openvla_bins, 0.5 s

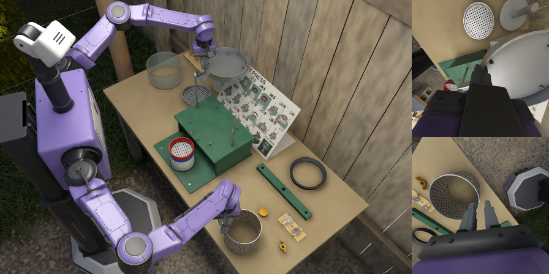R 68 303 1281, 1 59 81, -99 9 -5, 22. L -8 -323 1589, 0 60 80, 99 -10 8, 5. Base. Camera 1394, -1 -59 -80

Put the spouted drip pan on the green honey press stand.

129 129 127 128 128 128 58 133 200 75 128 128 128 1 128 128 128
